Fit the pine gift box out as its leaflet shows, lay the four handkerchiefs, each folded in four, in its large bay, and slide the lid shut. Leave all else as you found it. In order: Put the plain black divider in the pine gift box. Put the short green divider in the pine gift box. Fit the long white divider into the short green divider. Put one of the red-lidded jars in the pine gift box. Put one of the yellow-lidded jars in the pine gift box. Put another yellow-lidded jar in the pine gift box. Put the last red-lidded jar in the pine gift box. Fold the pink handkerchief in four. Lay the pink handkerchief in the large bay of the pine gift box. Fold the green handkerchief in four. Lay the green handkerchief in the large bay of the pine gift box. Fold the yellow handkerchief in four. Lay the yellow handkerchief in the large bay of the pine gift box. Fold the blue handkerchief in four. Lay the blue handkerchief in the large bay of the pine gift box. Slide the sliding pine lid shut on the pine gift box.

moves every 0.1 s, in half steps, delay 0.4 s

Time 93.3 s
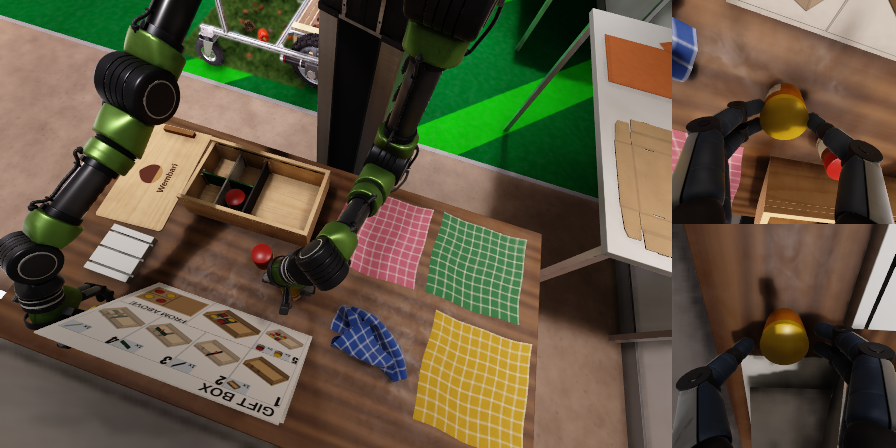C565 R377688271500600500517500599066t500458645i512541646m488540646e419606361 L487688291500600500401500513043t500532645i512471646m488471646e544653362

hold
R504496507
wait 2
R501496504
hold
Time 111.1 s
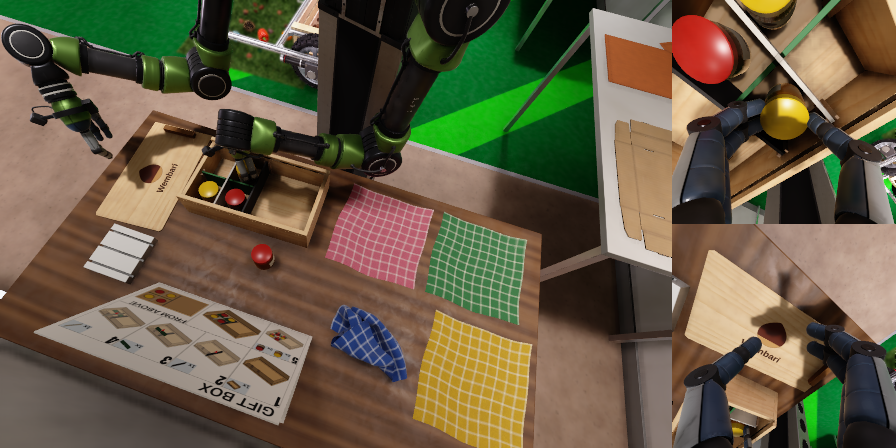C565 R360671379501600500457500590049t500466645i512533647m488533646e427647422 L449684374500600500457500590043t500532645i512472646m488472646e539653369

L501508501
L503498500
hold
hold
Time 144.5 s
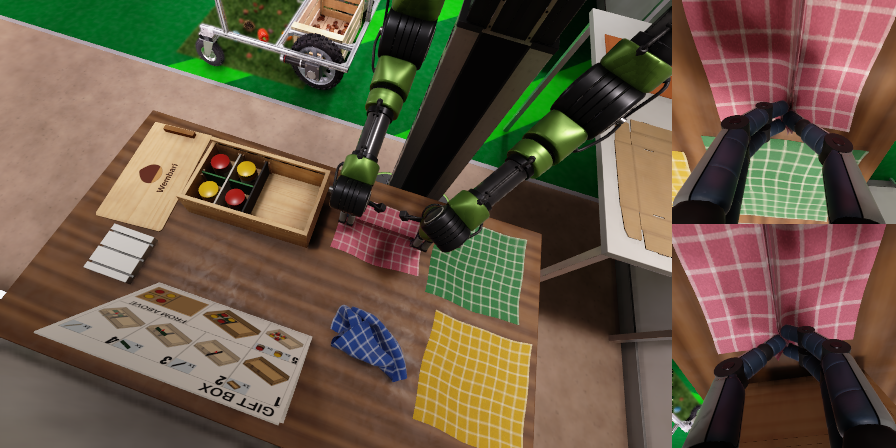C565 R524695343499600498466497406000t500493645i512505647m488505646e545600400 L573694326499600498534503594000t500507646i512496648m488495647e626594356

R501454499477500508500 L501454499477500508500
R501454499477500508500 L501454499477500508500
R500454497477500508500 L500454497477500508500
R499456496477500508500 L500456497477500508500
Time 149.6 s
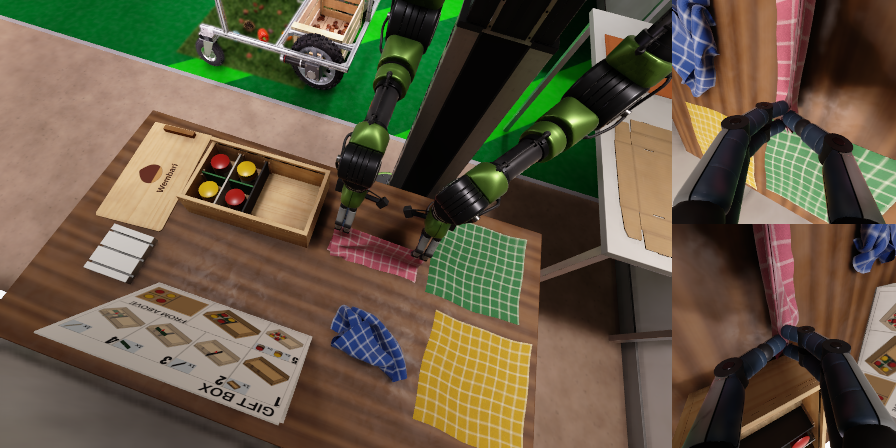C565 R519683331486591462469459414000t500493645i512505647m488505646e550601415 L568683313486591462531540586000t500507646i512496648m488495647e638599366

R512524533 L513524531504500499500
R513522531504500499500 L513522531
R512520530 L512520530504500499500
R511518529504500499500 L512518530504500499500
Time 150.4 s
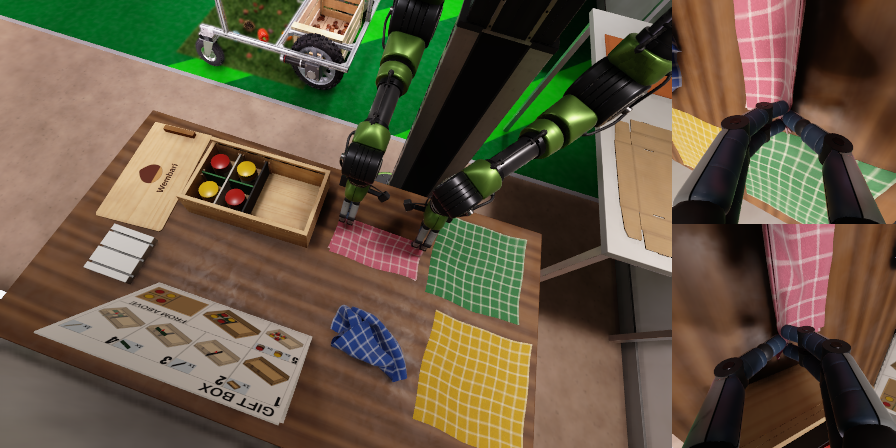C565 R523691341487593465469463413000t500493645i512505647m488505646e552601420 L572691323488593466531537588000t500507646i512496648m488495647e641600369

R511516529504500499500 L512516530504500499500
R509516527504500499500 L512516527504500499500
R509514524504500499500 L509514524504500499500
R507510519 L508510517
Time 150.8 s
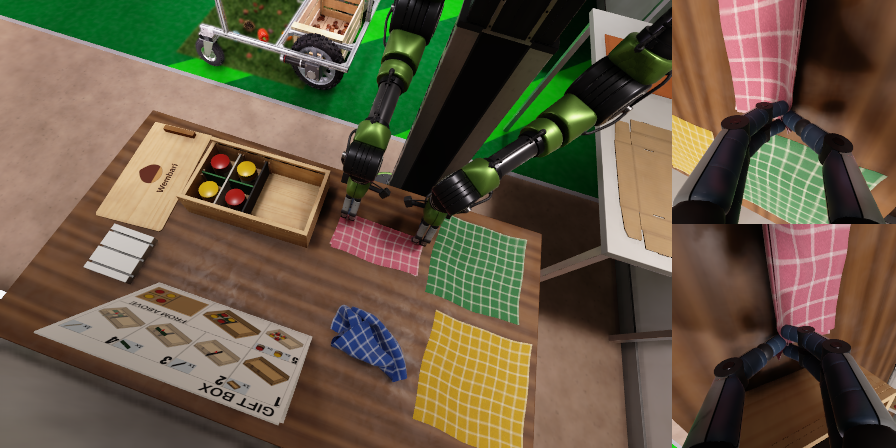C565 R524694345488594468468466412000t500493645i512505647m488505646e553601422 L573694328488594468532534589000t500507646i512496648m488495647e642600370

R505506514 L507506513
L504502507501502499500
hold
hold
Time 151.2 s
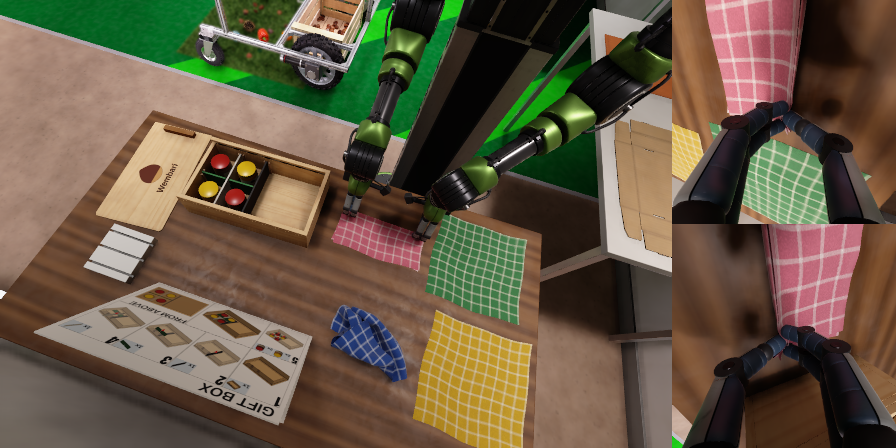C565 R526697350489595470468468411000t500493645i512505647m488505646e553601423 L575697332489595470532532589000t500507646i512496648m488495647e643600371

L501500501
hold
hold
Rt500513494i500491496m500491496 Lt500485493i500512494m500510495
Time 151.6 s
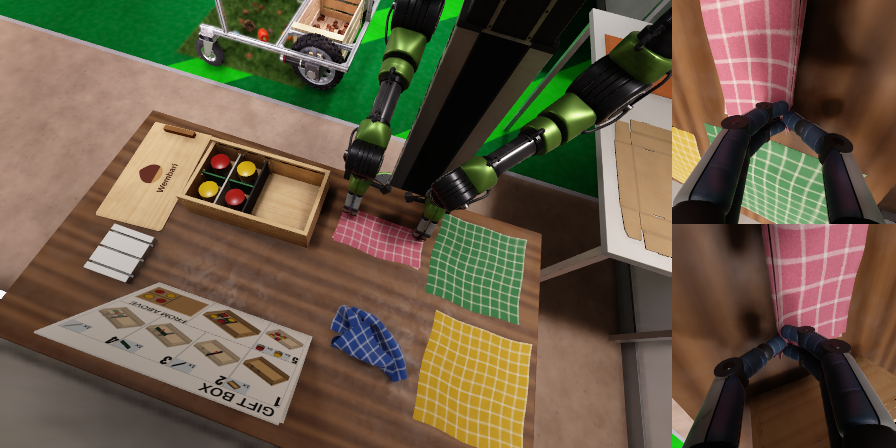C565 R526698351489595470468469411000t500493645i512505647m488505646e553601424 L575697333489595471533531589000t500507646i512496648m488495647e643600371

Rt500501497i500501498m500501498 Lt500497496i500500497m500499497
Rt500488500i500513500m500513500 Lt500511499i500486499m500487499
Rt500484500i500516500m500516500 Lt500516500i500482499m500483500
Rt500484502i500516501m500516502 Lt500516501i500482500m500484501
Rt500492501i500508501m500509501 Lt500509500i500490500m500491500
Ri500503500m500503500 Lt500503500i500497500m500497500
hold
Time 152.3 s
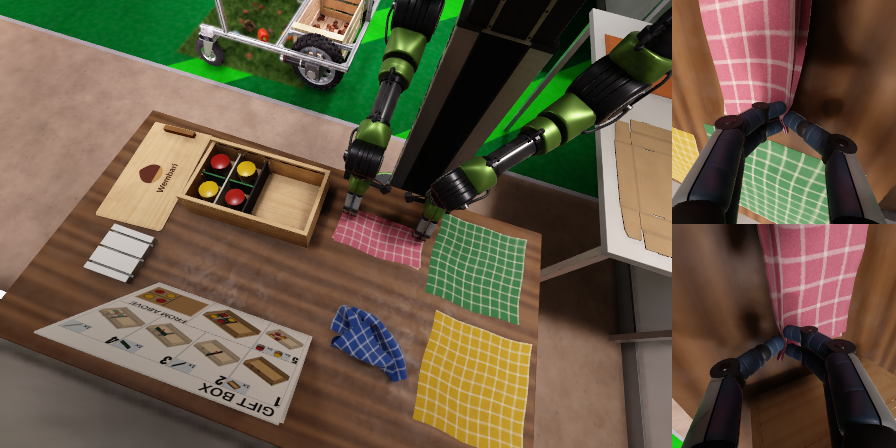C565 R526698351489595470468469411005t500488644i512511646m488511646e553601424 L575698333490595471533531589004t500511645i512491646m488490646e643600371

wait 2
R501496501t500490500i500508500m500508500 L501496501t500510500i500491500m500491500
R501494501t500484500i500511500m500511500 L501494501t500514500i500489500m500489500
R503488503t500483499m500510500 L503488503t500515499
R503482506t500487499 L504482504t500511499
R503474506t500492499 L503474506t500505500
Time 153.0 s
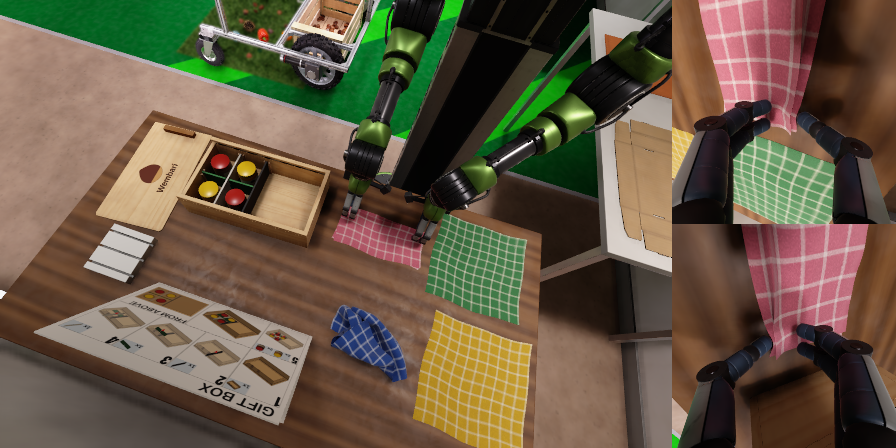C565 R526698351489595470468469411027t500478645i512522647m488522646e553601424 L575698333490595471533531589028t500523645i512478646m488478646e643600371

R503468503t500502500 L503468506t500498500
R506468503501504499500t500506501 L507466502t500495501
R507470499503508497500 L516468499
R513476490503520494500 L533476488503498500500
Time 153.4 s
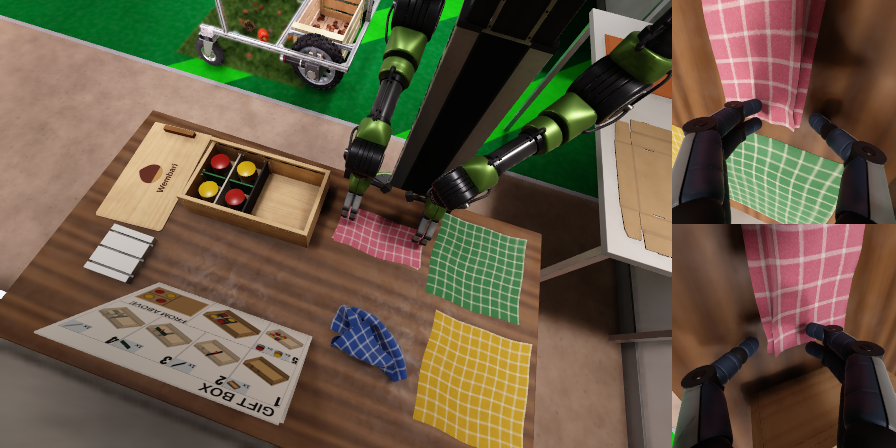C565 R526696351489595471468469411053t500461645i512532647m488532646e554601425 L576696333490595471533531589053t500538645i512468646m488468647e644601372

R519482485503530492500t500502500 L550484477
R522488479503538489500 L563490470503500500500
R525492479505542487500 L570492469501500499500
R525494479505544487500 L570492469501500499500
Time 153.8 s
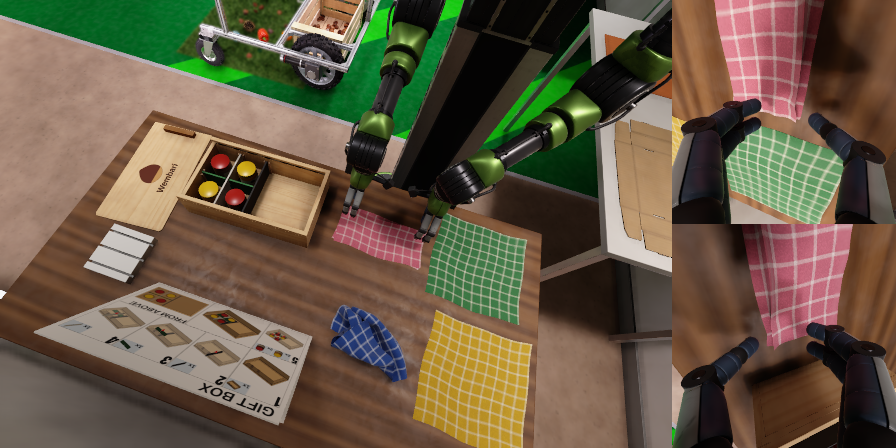C565 R527691351489595471466469411052t500464645i512533647m488533646e554601427 L576691334490595471533531589051t500535645i512467646m488467647e647601373

R525492477505544487500 L570492469503500497500
R523492478505544487500 L567492469
R523494478505544487500 L569492468503500497500
R525494477505544487500 L569492468
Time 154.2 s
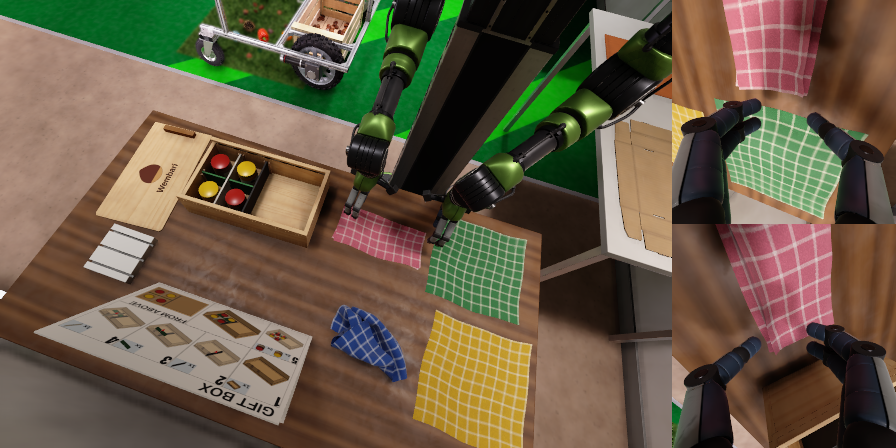C565 R530689348489596475448473419050t500466645i512533647m488533646e553601424 L585689329489596473532529590050t500535646i512467646m488467647e652601376

R525494477503544486500 L569492468503498497500
R525494479503542486500 L570492469
R523496478505542487500 L569492468504498499500
R522498479505544487500 L569494471
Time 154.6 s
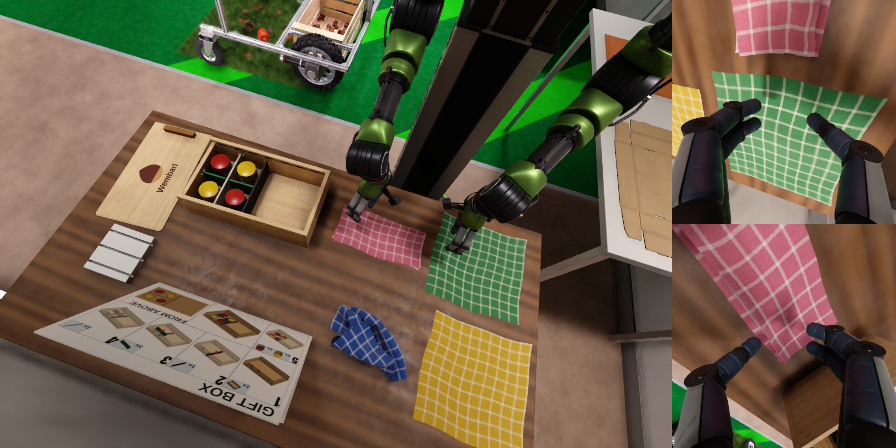C565 R534688344490598481427480434050t500466645i512533647m488533646e552601421 L597687324490596475533527590050t500535646i512467646m488467647e655601379

R522500479504544490500 L566498470504500499500
R519502482504544490500 L564504472503500497500
R519502482504544493500 L564506472504500496500
R517504483506544494500 L563508473504500496500
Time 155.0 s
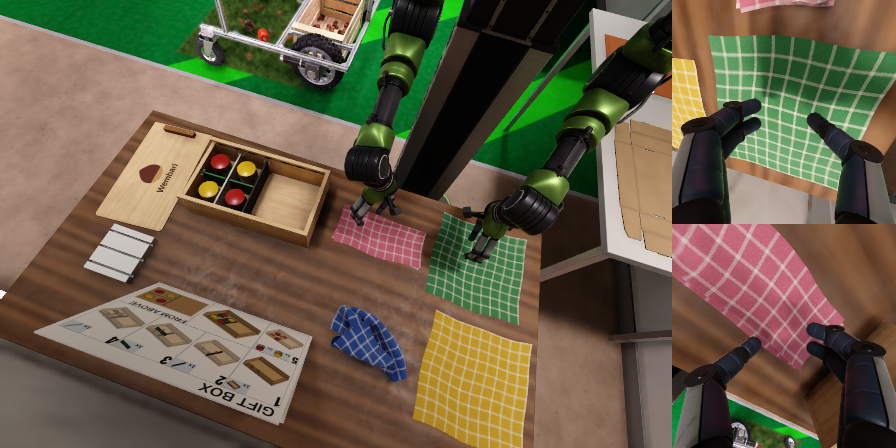C565 R538687341493599485412487454050t500466645i512533647m488533646e551601418 L608686318491597477532525591050t500535646i512467646m488467647e657601381

R517504483506544494500 L563510473506500497500
R516506485507544493500 L563510473506500497500
R516506485507544493500 L563510473506500497500
R516508485506544494500 L563510473507500496500
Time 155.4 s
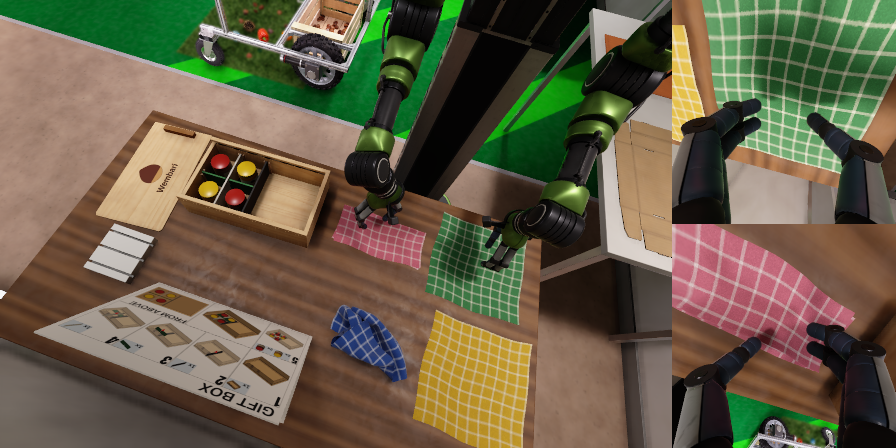C565 R541688337495599490403493477050t500466645i512533647m488533646e551601416 L619687313491597479533522592050t500535646i512467646m488467647e656601381

R517508486506544494500 L560510473
R516508488506540494500 L556508474504500496500
R514506489504536496500 L550508480504500496500
R509504492503526497500 L539506485
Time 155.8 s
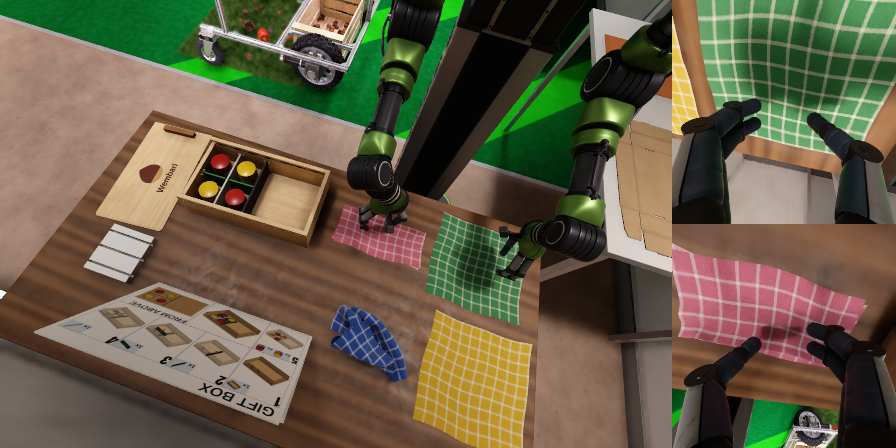C565 R544689334497600495400497503050t500466645i512533647m488533646e550601415 L629688309492598483533519593050t500535646i512467646m488467647e654601379

R506502494501518499500 L524504491
L513502496
hold
R501498501499502499500
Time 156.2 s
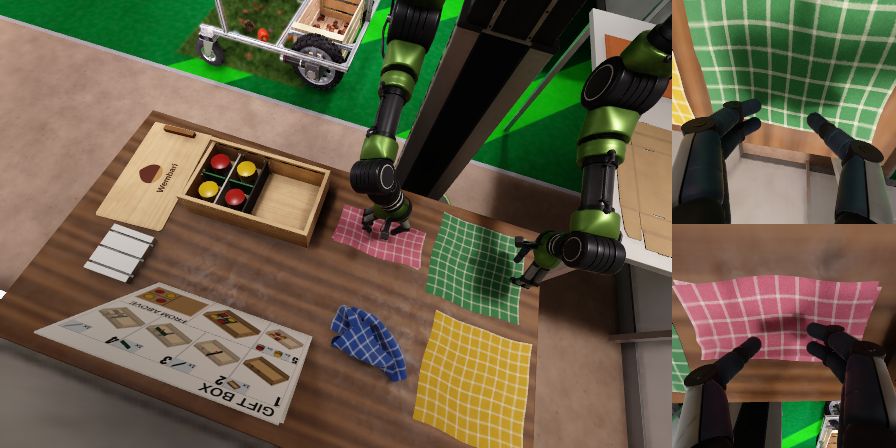C565 R546690332499600500403499526050t500466645i512533647m488533646e550601414 L639690304494599486533515593050t500535646i512467646m488467647e653601374

L501498501
hold
R500500503500500500500
hold
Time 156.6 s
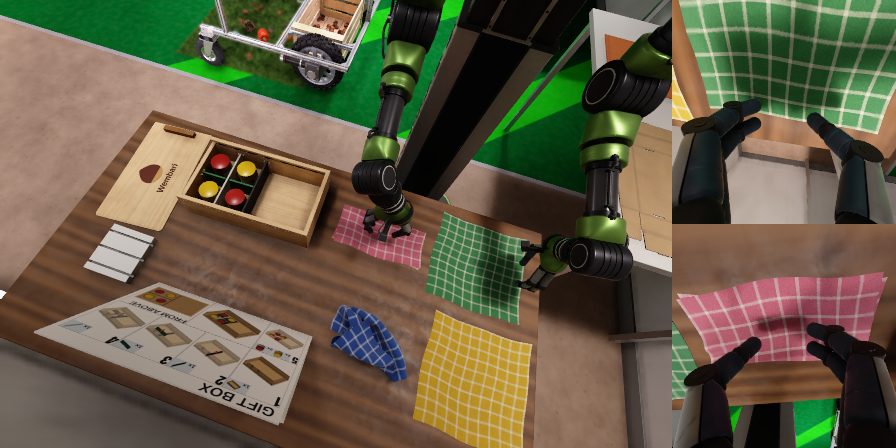C565 R547690331500600501406500534050t500466645i512533647m488533646e550601414 L642691303495599487533514593050t500535646i512467646m488467647e653601373

hold
R499500501 L497500503
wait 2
R500500503
hold
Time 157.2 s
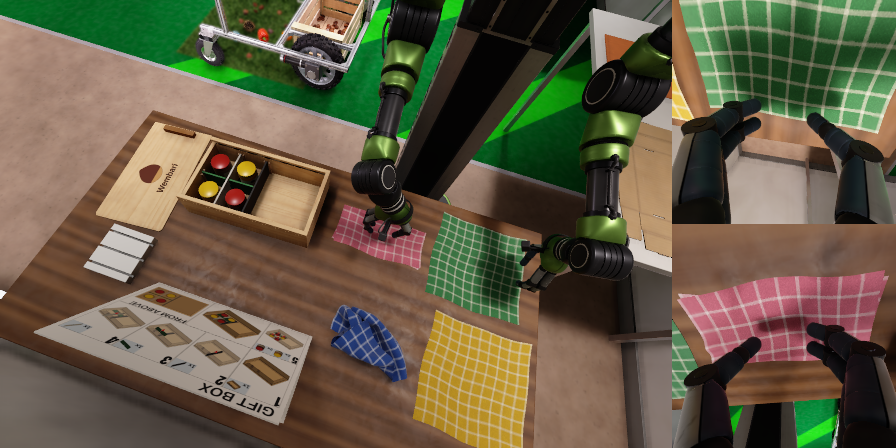C565 R547690331500600500406500534050t500466645i512533647m488533646e550601414 L642691303495599487533514593050t500535646i512467646m488467647e653601373

hold
R500502503 L501498501
R500504503
R500510503
R501516501
R501522501
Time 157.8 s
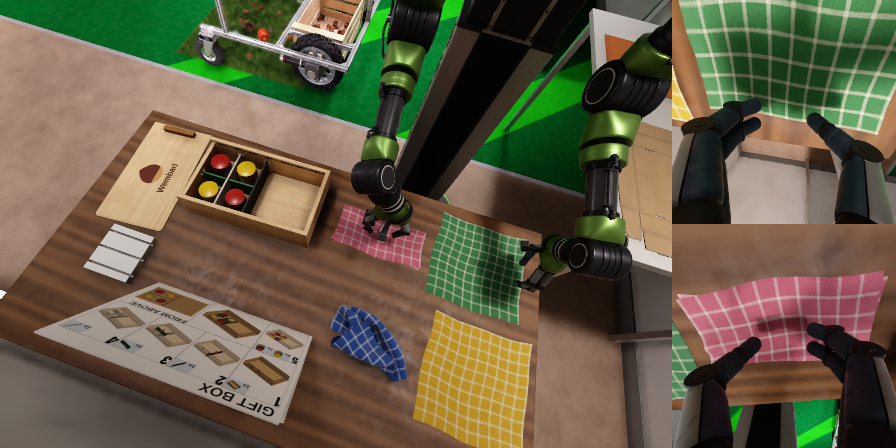C565 R547691331500600500406500534050t500466645i512533647m488533646e550601414 L642691303495599487533514593050t500535646i512467646m488467647e653601373

R503526503
R501526504
R501524504
R500518503
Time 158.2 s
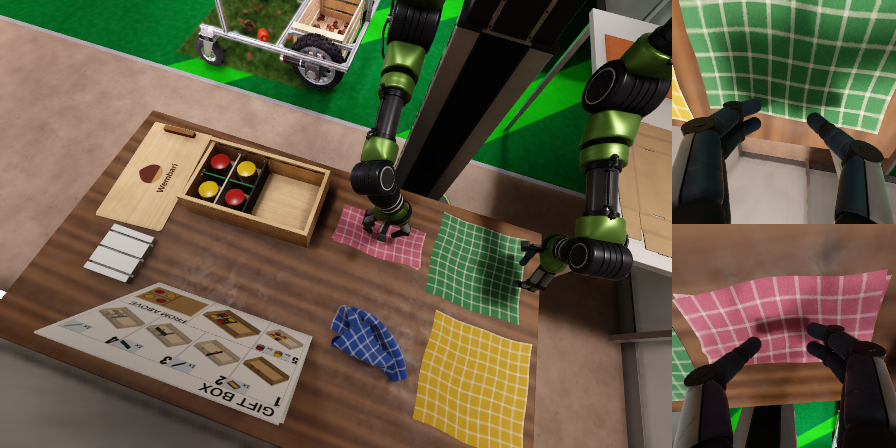C565 R547692331500600500406500534050t500466645i512533647m488533646e550601414 L642691303495599487533514593050t500535646i512467646m488467647e653601373

R500512503
hold
hold
hold
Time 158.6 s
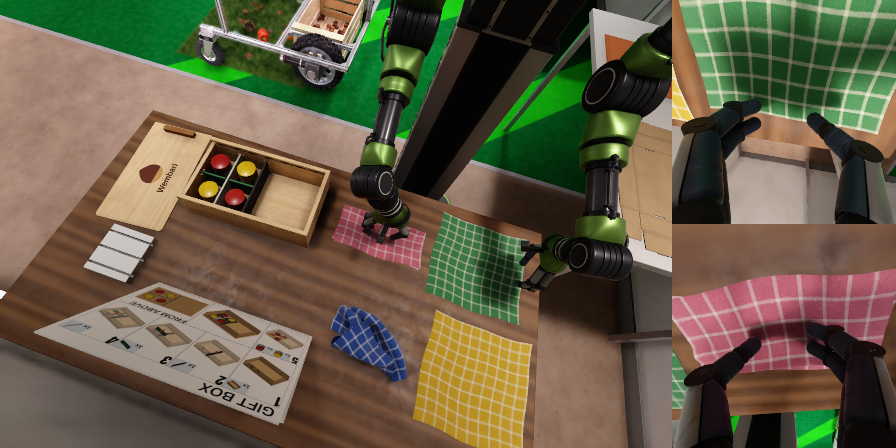C565 R547697331500600500406500534050t500466645i512533647m488533646e549601412 L642691303495599487533514593050t500535646i512467646m488467647e653601373

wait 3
R501498501
hold
hold
R501500501
R501502501
hold
R500504500
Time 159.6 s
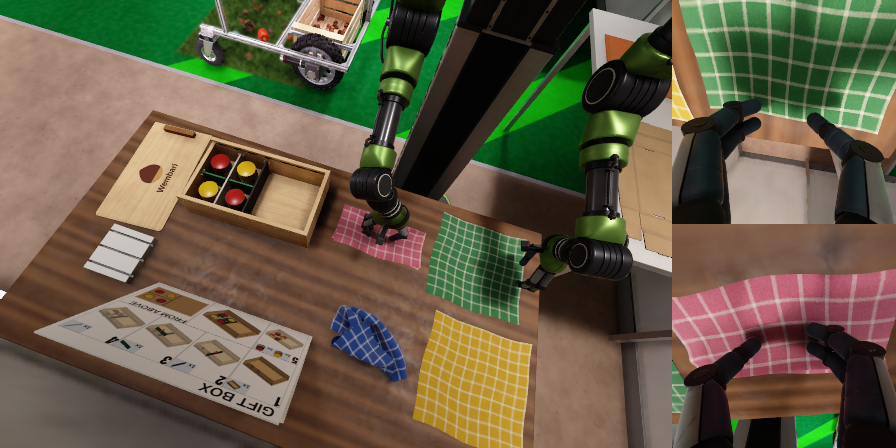C565 R547698332500600500406500534050t500466645i512533647m488533646e549601411 L642691303495599487533514593050t500535646i512467646m488467647e653601373

hold
R499504501
hold
R500504503
hold
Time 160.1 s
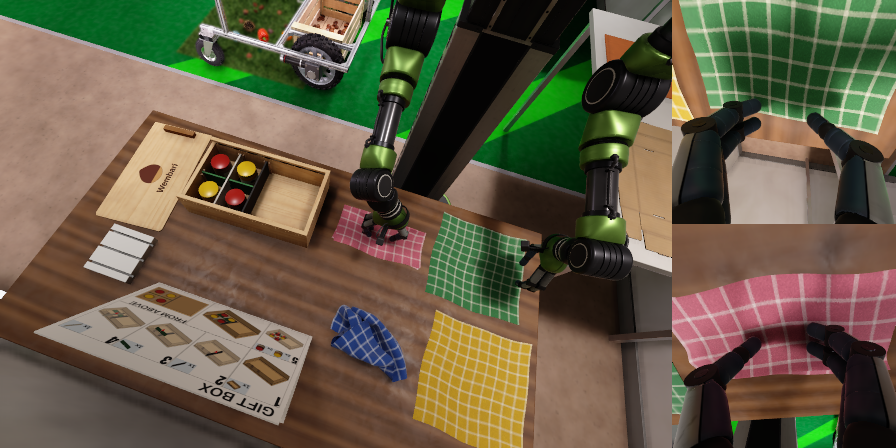C565 R547699331500600500406500534050t500466645i512533647m488533646e549601411 L642691303495599487533514593050t500535646i512467646m488467647e653601373

R501504501i500501500
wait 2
R500502503
hold
Ri500501501m500500501
hold
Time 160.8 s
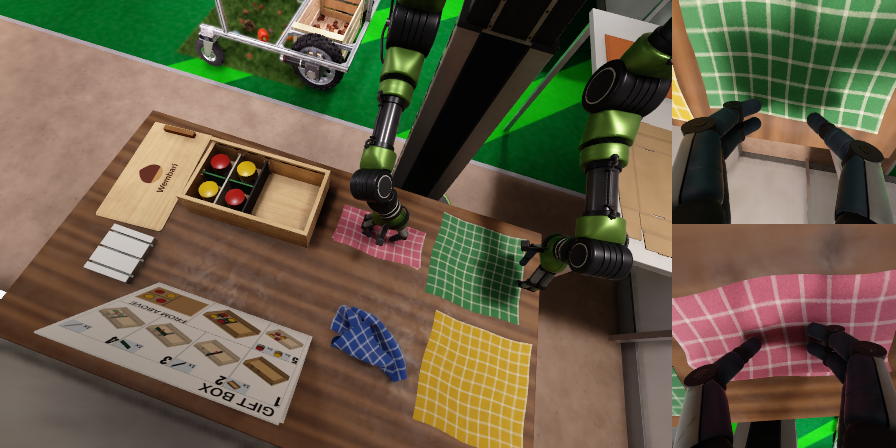C565 R547699331500600500406500534050t500466645i512533646m488533646e549601410 L642691303495599487533514593050t500535646i512467646m488467647e653601373

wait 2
Rt500505500i500495500m500495500
hold
Ri500495500m500495500
R500502503t500505500i500495500m500495500
Rt500505500i500495500m500495500
Ri500495500m500495500
R501500501t500505500i500495500m500495500
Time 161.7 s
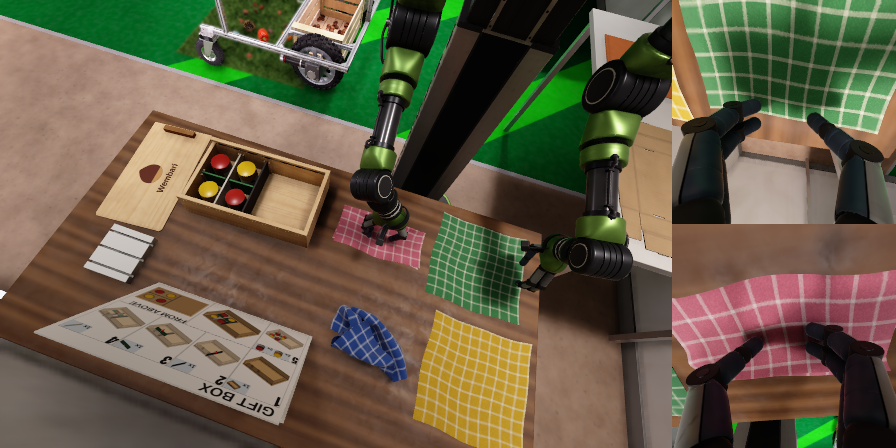C565 R547699331500600500406500534045t500469645i512531647m488531647e549601410 L642691303495599487533514593050t500535646i512467646m488467647e653601373

Rt500505500i500495500m500495500
R501502501i500495500m500495500
Rt500505500i500495500m500495500
R500502503t500505500i500495500m500495500
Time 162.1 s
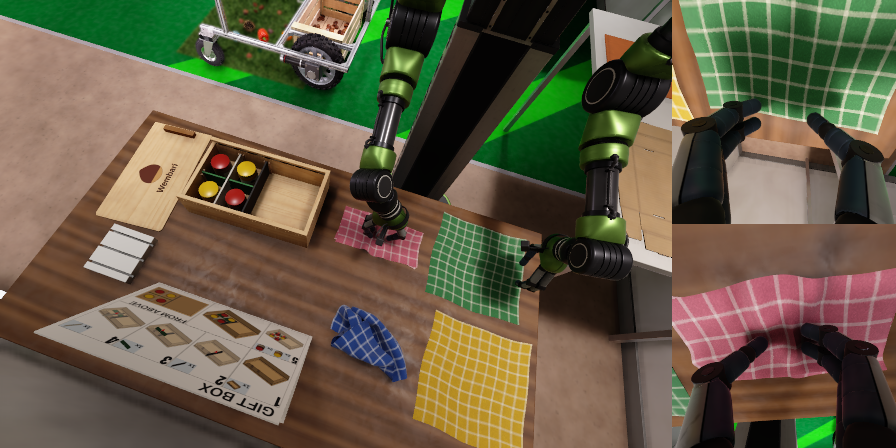C565 R547699331500600500406500534035t500474645i512526647m488526647e549601410 L642691303495599487533514593050t500535646i512467646m488467647e653601373

Ri500495500m500495500
Rt500505500i500495500m500495500
Rt500505500i500495500m500495500
Ri500495500m500495500
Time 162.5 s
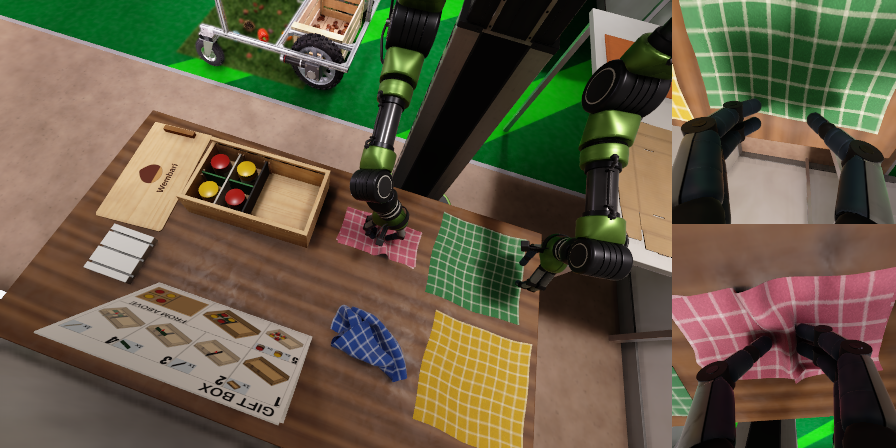C565 R547699331500600500406500534025t500479645i512521647m488520647e549601410 L642691303495599487533514593050t500535646i512467646m488467647e653601373

Rt500505500i500495500m500495500
Rt500505500i500495500m500495500
Rt500505500i500495500m500495500
Rt500505500i500495500m500495500
